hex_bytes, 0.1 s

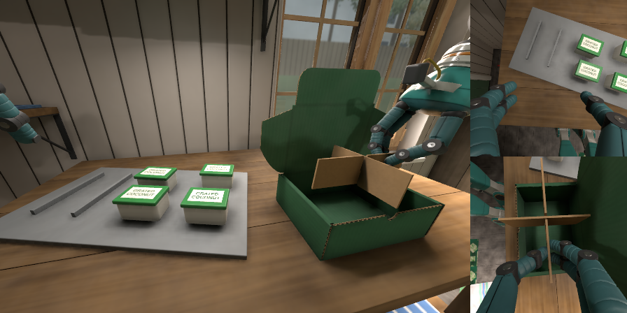R 279 107 264, -39 92 -1, -18 -7 98, 0, tips 0 -7 145, 12 6 146, -12 7 146. L -303 40 164, -9 93 36, 98 1 22, 100, tips 0 59 146, 12 -57 146, -12 -58 146. Base. Head -10 22. Camera 243, 0 37 93, 100 0 0

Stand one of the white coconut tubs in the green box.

7F282F8298397EE817FFF800800800800800800800800800800800800800800800350800800800800800800800800800800800800800800
